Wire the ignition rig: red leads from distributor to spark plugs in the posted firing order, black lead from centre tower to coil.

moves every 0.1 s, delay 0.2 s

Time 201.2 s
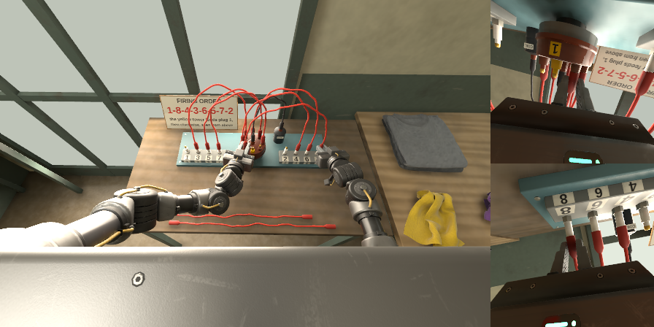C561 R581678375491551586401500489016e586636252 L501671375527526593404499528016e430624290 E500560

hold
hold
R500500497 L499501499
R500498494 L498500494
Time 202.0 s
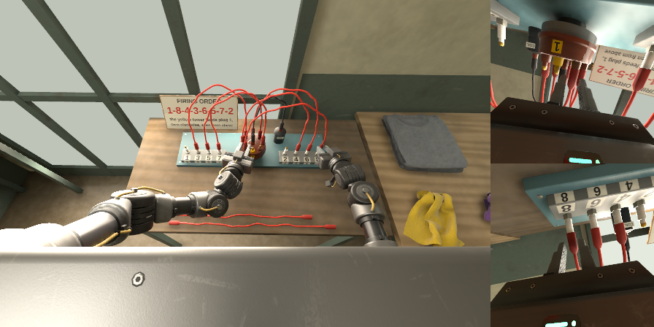C561 R581677373491550586401501489024e587636249 L500670372527526593404500528024e429624290 E500560

R501497474498497496500 L485495475497503508500e474497499
R501502479498496493500 L482498480495504513500e471492505
R500506483497494491500 L480500483494506516500e470489507
R499508484497494489500 L479501484493506518500e471487506
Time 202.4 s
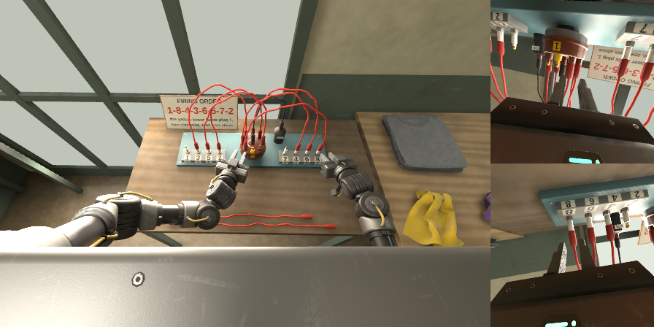C561 R582673362490552585401504486024e590636239 L495667361527531591405493531024e419625287 E500560

R499507484497493489500 L479501484492506518500e473487506
R498508483496493489500 L479500484492506518500e475486507
R499507484496494489500 L479501483492506518500
R497508483495494489500 L480501483492506518500
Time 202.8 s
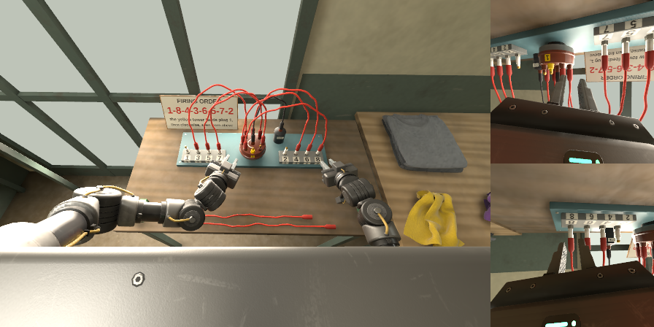C561 R582676355491557582404518477024e594635234 L487667354525546585412474540024e408620290 E500560

R497508483495494489500 L480502483492506517500
R496507483495493489500 L479502482492507517500
R495508483495493488500 L480502481491507517500
R495508482494493488500 L481502480491506517500
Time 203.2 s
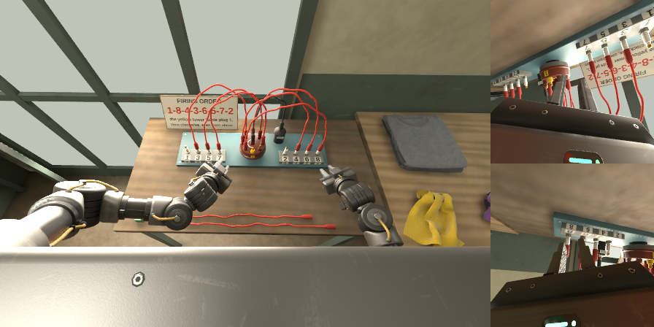C561 R581679348493563577410530467024e596634230 L478668347519560577424459551024e400615292 E500560

R493509482493493488500 L481502480491506517500
R493509482493493488500 L481503479490506517500
R491509481493492487503 L480504478490507517503
R489509480492492487500 L480504476489507516500
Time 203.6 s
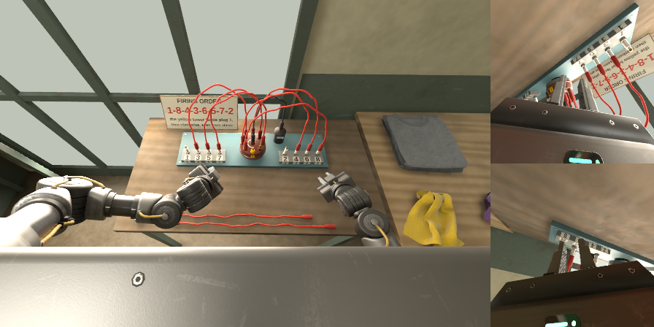C561 R579682342496569572419540457024e598633227 L472668340512571569438451561024e394611292 E500560

R488509480490492487500 L480505476489507516500
R487509481489492486500 L479506476489507515500
R487508481489491486500 L479507477489507514500
R487508481488491487500 L478509478488507514500
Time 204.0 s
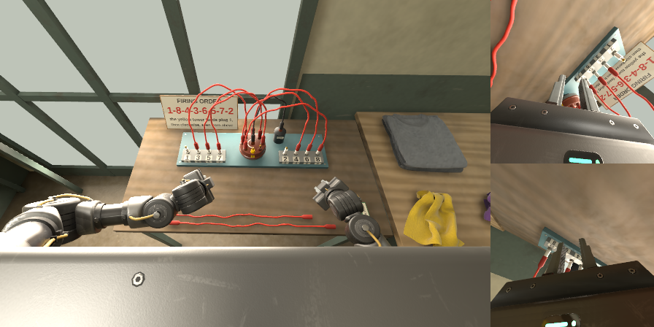C561 R575686334502577563432547444027e598633226 L464670331500582557456448574027e390616282 E500560

R487507481487491487500 L477510479489506513500
R487506482487491487500 L475510481489506512500
R488505482486491488500 L473511483489505511500
R490505483485491488500 L472512484488505510500
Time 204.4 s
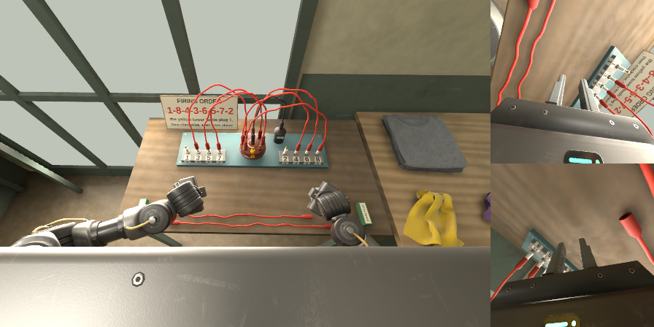C561 R570688327510585551449548429027e599633230 L455673322489589545473454585027e390623268 E500560

R491504483485492489500 L470512486489505510500
R493503484485492489500 L468513487488505509500
R493501484485492489500 L466513489488504509500
R493500484484491489500 L464514490488503509500
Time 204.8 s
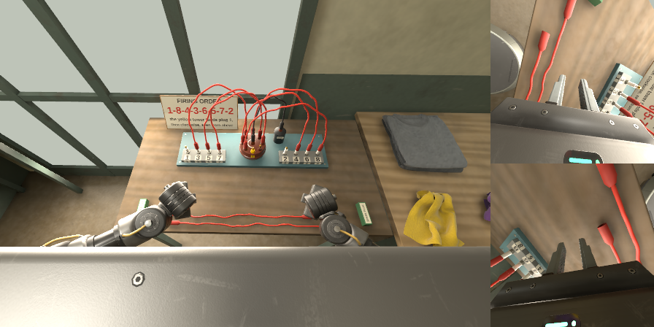C561 R565691319520592533468538414027e604630244 L442678315477593530487467593027e390626257 E500560

R494500485484491490500 L463514492489503509500
R495500485484491491500 L462515493489503508500
R496500485484492491500 L461515494488503508500
R498499486485492491500 L461514494488503508500
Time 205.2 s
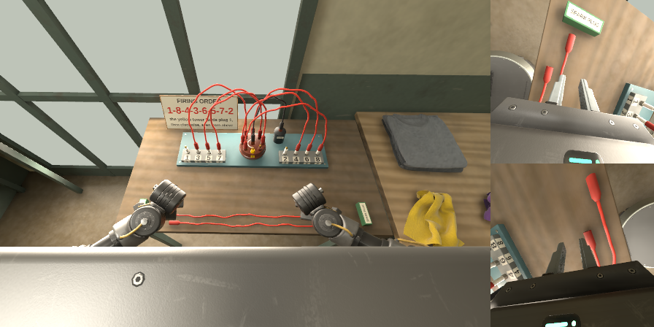C561 R563691313530594519482525405027e604630254 L429683312469593517494480598027e391628249 E500560

R498498488487493492500 L466512495490503507500
R499499491490494494500 L475509497493503505500
R498499494493496497500 L484505498495502503500
L492502499
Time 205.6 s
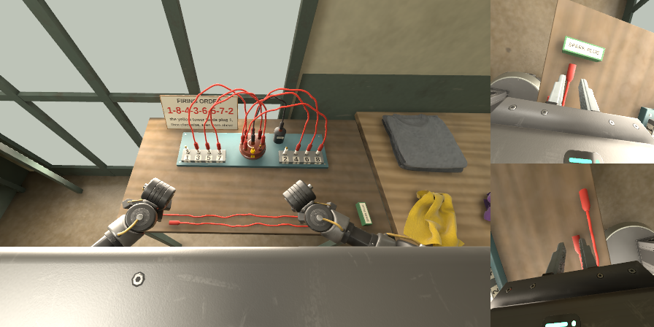C561 R562690307541591502496505400027e599631257 L413689309459591503500497600027e392629245 E500560

hold
hold
hold
R500506500500501500494 L500505501500500500494
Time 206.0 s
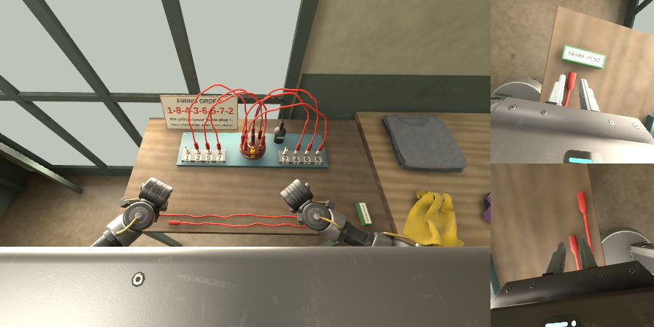C561 R561690306542591499498500400027e597632258 L410690309458591501501500600027e392629245 E500560

R500511500 L500511501
R500516500500502499500 L500516501
R500518500 L500517501500499500500
R500516499 L501516500
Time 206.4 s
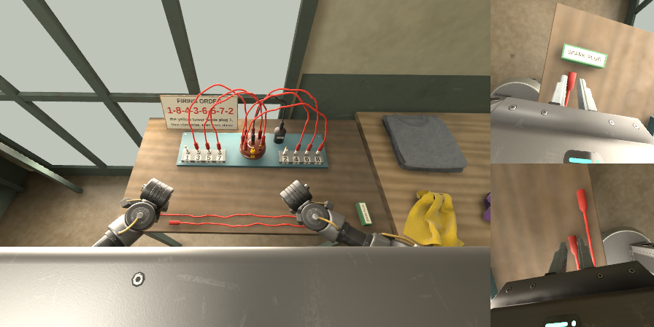C561 R561693306542591499497500400021e596632257 L410693309457590501501500600021e393629245 E500560

R500512499 L500512500
R499507500 L500507500
hold
R500500500
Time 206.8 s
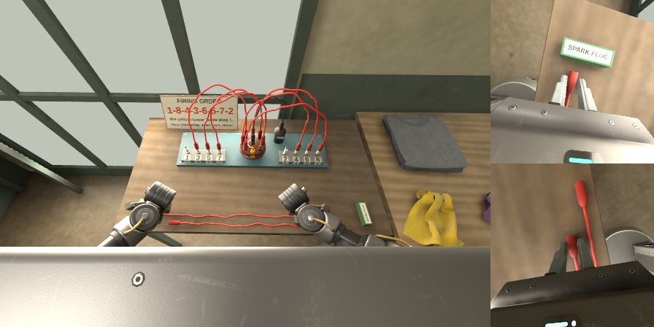C561 R561699306543590498496500400021e594633257 L410699309457590500501500600021e395630245 E500560

hold
R500500500500500500479 L500500500500500500479
R500500500
hold
hold
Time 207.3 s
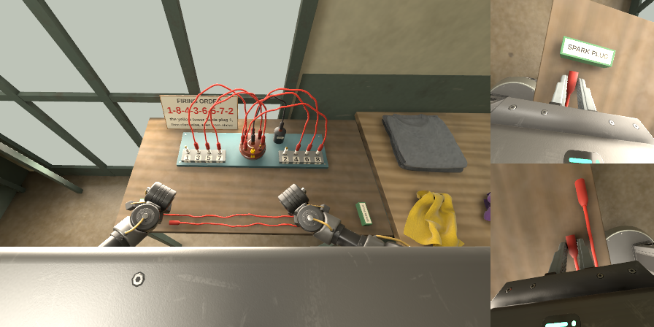C561 R561699306543590499496500400017e593633257 L410699310457590500501500600016e395631245 E500560

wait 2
R501496501 L501496500501500500500
R501493502502501501500 L502492501502499499500
R503489507505504502500 L504487504505496499500
R506488511508506502500 L506484508508493498500
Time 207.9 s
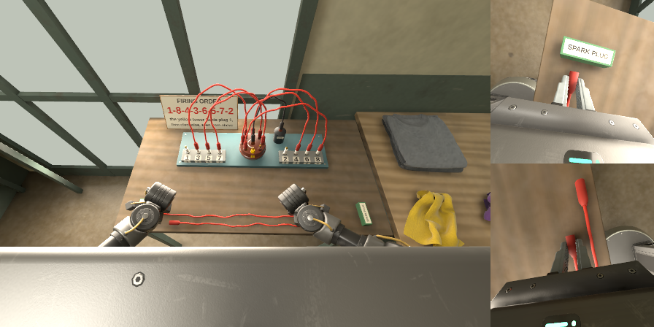C561 R561699306543590499496500400016e593633257 L410699309457591501501500600016e395630245 E500560

R509487516512509503500 L509482512512491498500
R510488520514510504500 L512483515514489497500
R511488522515512505500 L514483516514487496500
R511488523516512506500 L515482517514487494500
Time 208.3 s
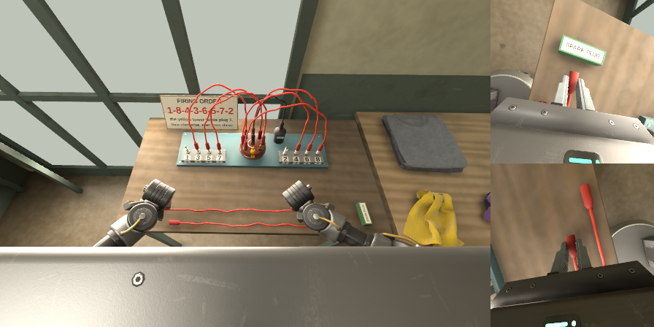C561 R563694310540591505488510401016e598631258 L413693312459591507492489599016e392629246 E500560

R511488522515513506500 L516482516514487494500
R511488522515513507500 L516482517514487494500
R511488522515513507500 L516482518514487493500
R510488522514513507500 L517483518513487493500
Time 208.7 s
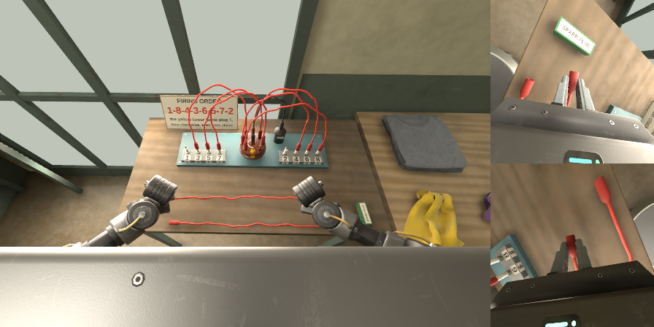C561 R567690318536592516473527407016e603629258 L418687318463591516476474593016e390627250 E500560

R509488522514513507500 L519483518513488492500
R509488522514512507500 L519483518513488492500
R509488521514512507500 L520483518513489491500
R509488521515513507500 L521483519513489491500
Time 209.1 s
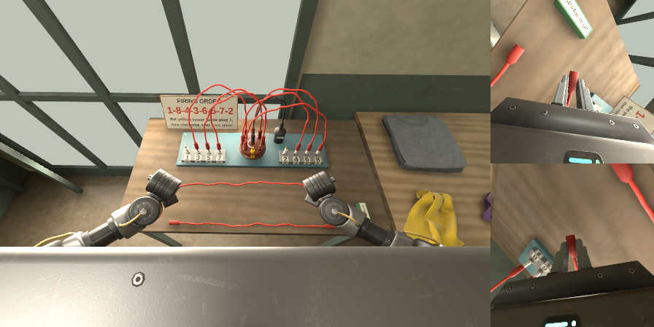C561 R572685328531591530452542423016e606628257 L425679326468590529455459579016e388625257 E500560

R507489520515512508500 L523484519513490490500
R507489520515512508500e497503495 L524485520513491490500
R504489519514511509500 L526486520513493489500
R502488518515510509500 L529486519513494488500
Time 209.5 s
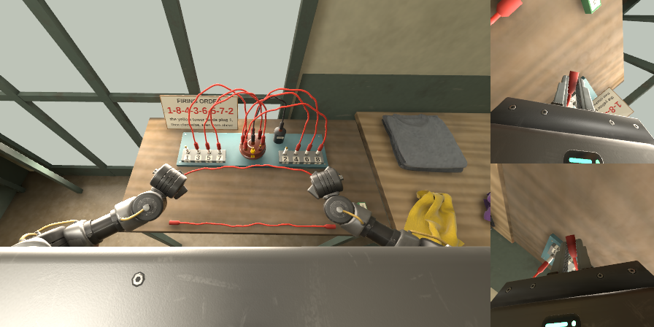C561 R575681335528587541437549439016e609627257 L433673332473588539440453565016e388622266 E500560

R498489515515509510500 L533487517513494487500
R494490512515508511500 L537488515513495486500
R490491508515507512500 L542489513513497485500
R486490506515506512500e493505483 L545491510512498484500e513486537
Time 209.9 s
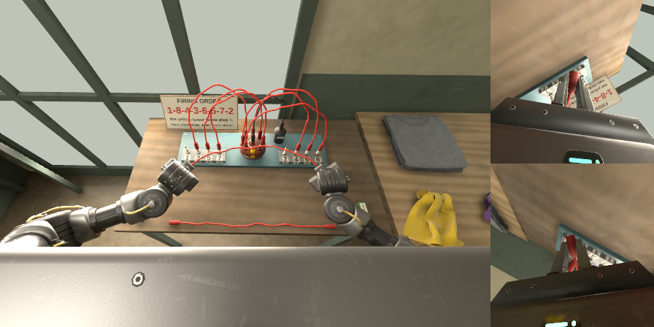C561 R576676343524580555422550462016e605629252 L445667341483583554426453548016e388619275 E500560

R482491505515505514500e493504484 L548492509511499483500e520489534
R480492508514504514500 L550494509511500483500e525495526
R477493512513503515500 L552494512511502483500e527503515
R474494514513502516500 L554496514511502483500e529512504
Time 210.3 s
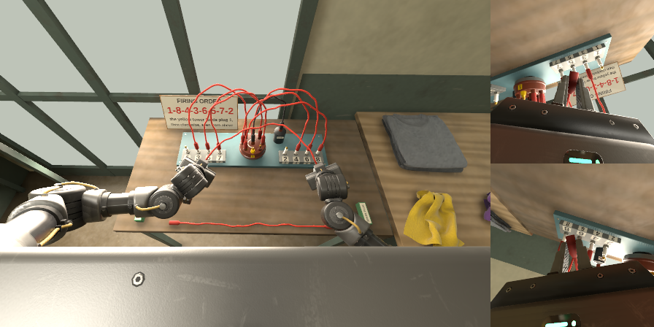C561 R572672346518572567413543477016e601632246 L460663345495576565416462538016e393613290 E500560

R472495517513501517500 L555497517510503482500e529516498
R471496518512500516500 L555497519510503482500e529515497
R470496521512499516500 L556499520510504482500e531513498
R470496522511499515500 L555499522510505483500
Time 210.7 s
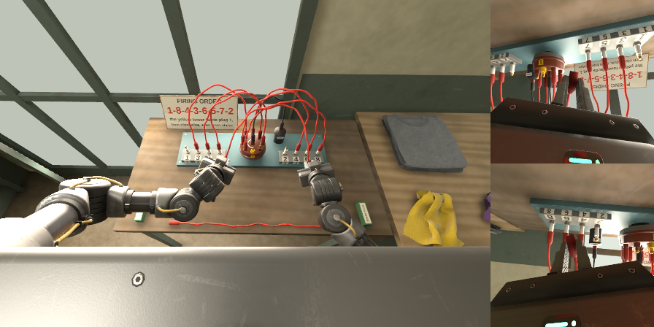C561 R561670352505560580404524488016e596634243 L483661351515563576409479535016e405616294 E500560

R473498525509499513500 L549501524508504486500
R478500527507499510500 L541502526505503490500
R486502530504499506500 L530504528503502494500
R491504531502499503500 L520505530e522495510
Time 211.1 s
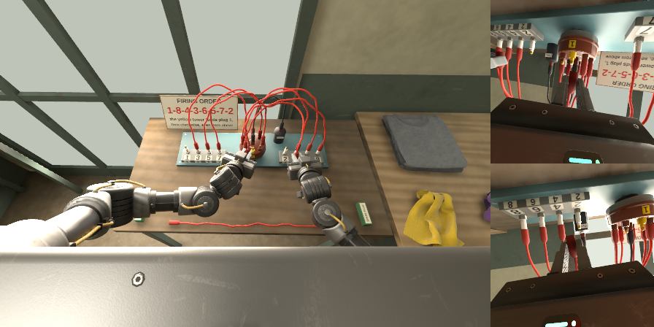C561 R551668359495548587401508490016e590636246 L503661359531548582408494538016e418620293 E500560

R496506528 L512507526500501499500e518494510
R497507522 L508508521e515496507
R499506514 L505507513500500500500e511499503
R499504507 L503504507
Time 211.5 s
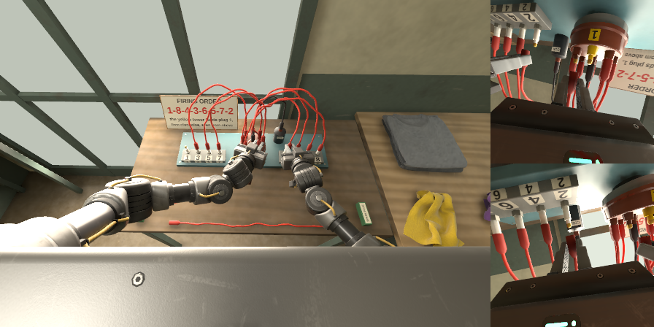C561 R545670372490543590401500489016e585636255 L515663371536543583408500540016e428620296 E500560

L502502502
R500500501
R500500500 L499500500
hold
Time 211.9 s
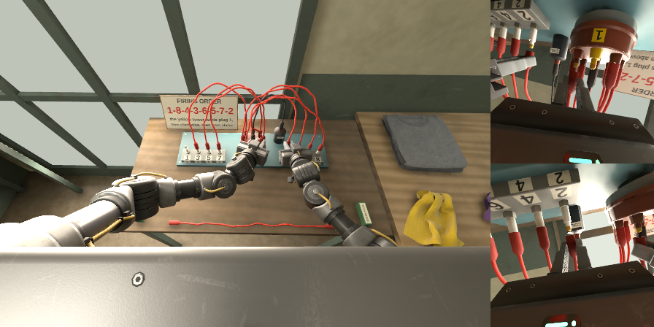C561 R545672377490543590401500489016e584635259 L516665375536542583408500540016e431619297 E500560

hold
hold
R500502499 L500502499
R499504499 L500504499
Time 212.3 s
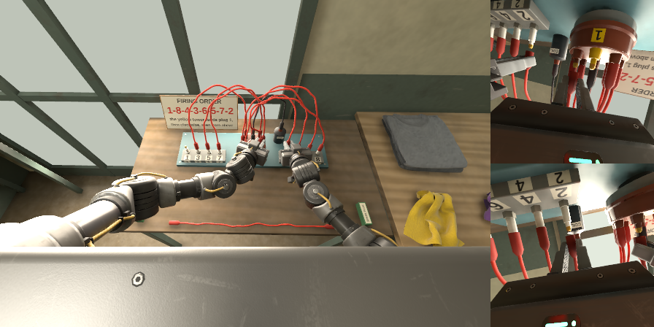C561 R545672377490543590401500489016e584635259 L516665375536542583408500540016e431619297 E500560

R499507499 L500506499
R500508499 L500507499
R500508500 L500507499
R500506500 L500506500
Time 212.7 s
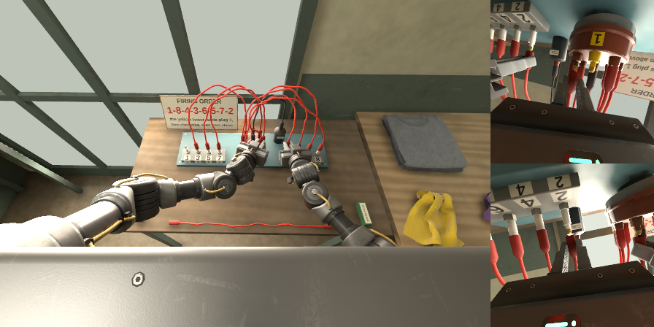C561 R545674376490543590401500489016e583635259 L516667374536542583408500540016e432620297 E500560

L500504500
hold
hold
hold
